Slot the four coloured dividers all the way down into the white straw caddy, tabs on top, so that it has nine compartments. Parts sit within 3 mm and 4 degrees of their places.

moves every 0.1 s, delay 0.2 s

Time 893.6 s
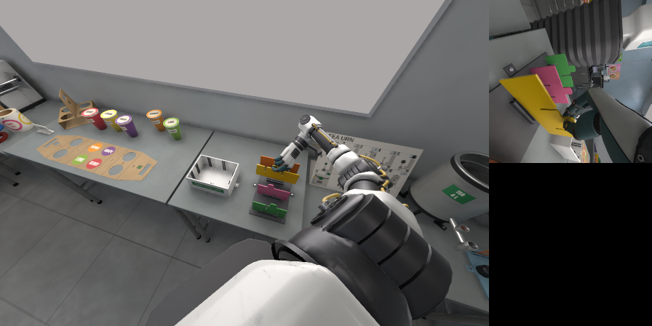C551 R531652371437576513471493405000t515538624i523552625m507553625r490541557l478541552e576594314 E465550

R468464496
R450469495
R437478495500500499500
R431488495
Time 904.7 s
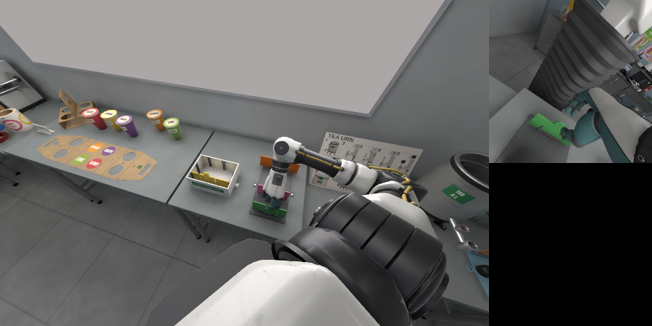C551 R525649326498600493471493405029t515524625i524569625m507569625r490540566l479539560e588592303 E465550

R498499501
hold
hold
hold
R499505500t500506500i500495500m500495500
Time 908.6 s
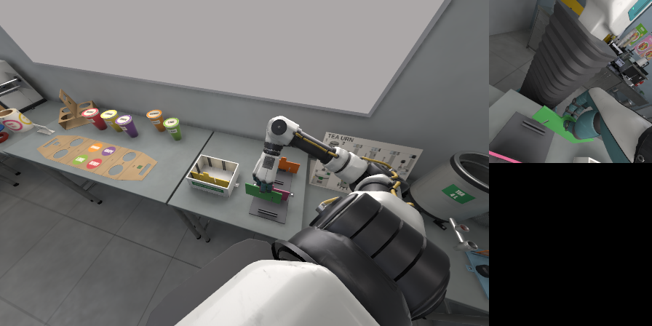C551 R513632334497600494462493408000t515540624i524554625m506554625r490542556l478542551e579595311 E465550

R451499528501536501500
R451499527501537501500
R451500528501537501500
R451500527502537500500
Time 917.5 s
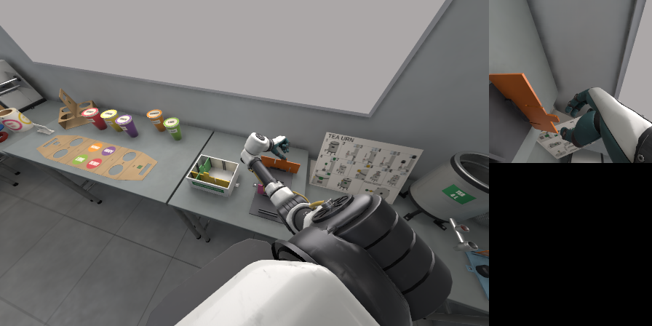C551 R544650391569571484529493595029t515525625i523569625m506569625r490540566l479539559e535623302 E465550

R499498500
R498498500
hold
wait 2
R501504498t500506500i500495500m500495500
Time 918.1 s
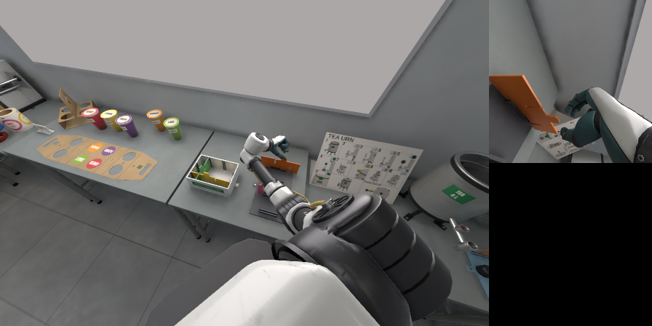C551 R544650391569571484529493595029t515525625i523569625m506569625r490540566l479539559e534623302 E465550

R501511498
R501517497t500506500i500495500m500494500
R500518498500500499500t500505500i500495500m500494500
R500516499t500505500i500495500m500494500
R500511499t500505500i500495500m500494500
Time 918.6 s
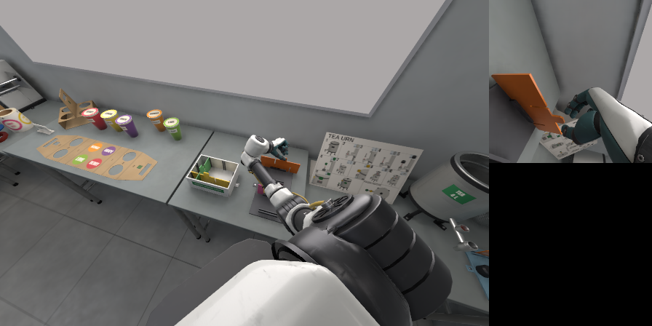C551 R544654391569571484529493595019t515530625i523564625m506564626r490540566l479539559e534624301 E465550

R499505499t500506500i500495500m500494500
Rt500505500i500495500m500494500
Rt500506500i500494500m500494500
Rt500501499i500494499m500499499
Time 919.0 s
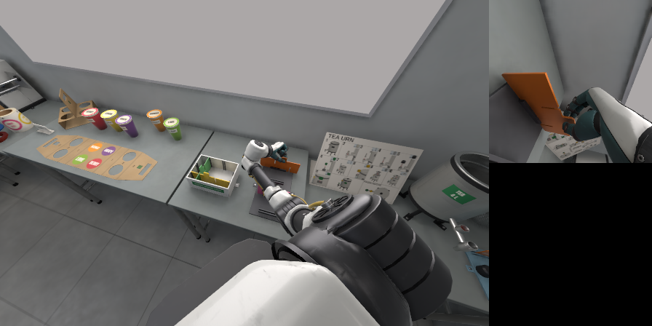C551 R545660391570570484529493595006t515536625i523558626m507556626r490540566l479539559e533624301 E465550

R500499499t501507498i500498499m499497498
R500499499t501513495i499497498m499494496r500500498l500501498
Rt502519493i498495497m499492496r500500497l501500497
Rm499491496l501500497
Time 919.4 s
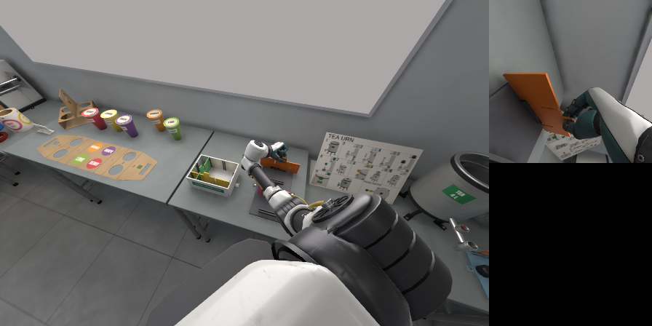C551 R545660391569570484529493595001t515537625i524553625m506554626r490540566l479539559e533624301 E465550

R499494499r500500497l501501497
R499491499t502516494i499494498r500500497l500500498
R500486499r500500497l500500498
R500485499r500500497l500500498
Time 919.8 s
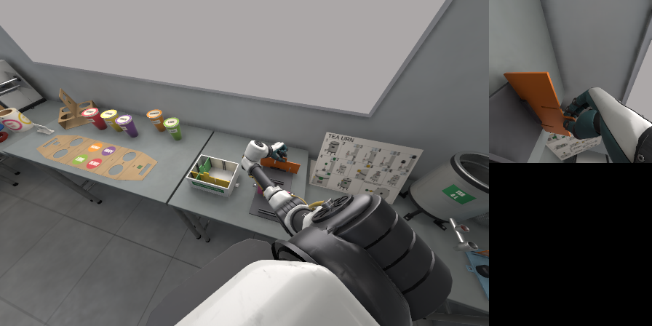C551 R545660391569570484529493595000t515540624i523554625m506554626r490540563l479539556e533624301 E465550

R500485499
R499488499r500501497l500501498
R500491499
hold
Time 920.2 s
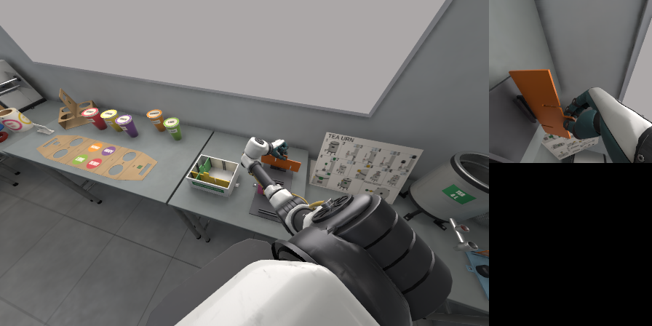C551 R545655391569570484529493596000t515539624i523554625m505553626r491540559l479540553e534624301 E465550

Rm500492496r499501499l500501499
R499499499
hold
R499494499t501516494r500501499l500501499
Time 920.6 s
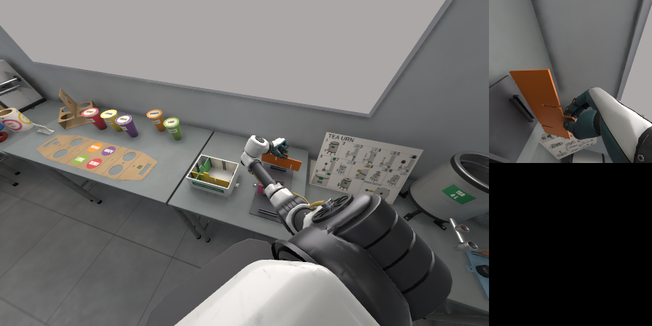C551 R545653391569570484529493595000t515539624i523554625m505553626r490541557l479541552e534624301 E465550

R498486499
R492476498500498500500
R483467496500494500500
R471465493500486500500
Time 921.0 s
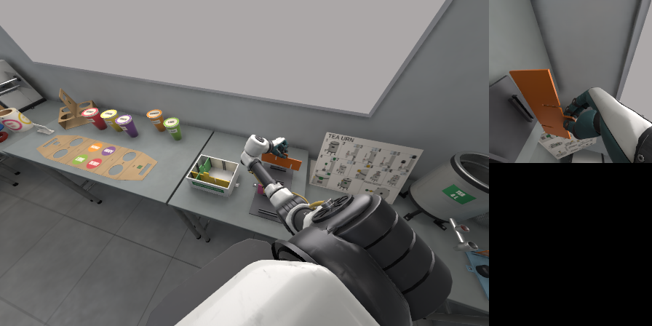C551 R544651391569570484529493595000t515539624i523554625m506553626r490542556l478542551e534624301 E465550

R461471491500475500500
R458480489499467500500
R463488489499463500500
R468494491500462501500
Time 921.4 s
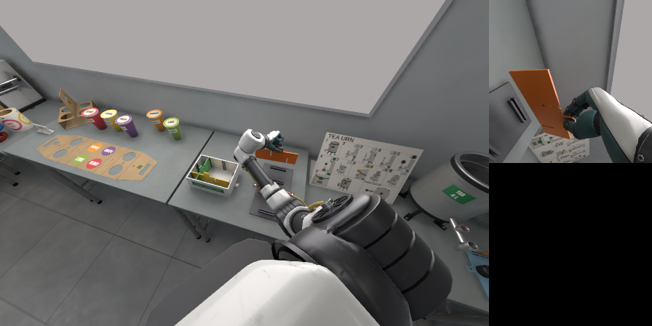C551 R534640389571570497510493599000t515539624i523554625m506553626r490542556l478542551e532625298 E465550

R471497492500462501500
R472498492500462501500
R473498492499462500500
R473499492499462500500
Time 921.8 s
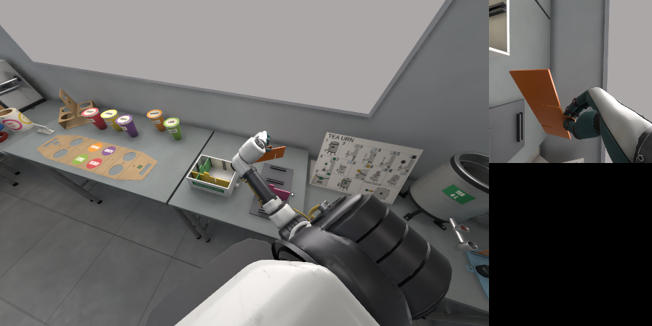C551 R521637388563571532461494592000t515539624i523554625m506553626r490542556l478542551e537630287 E465550

R473499493499462500500
R473500494499462501500
R474499495499462501500
R474500495499462500500
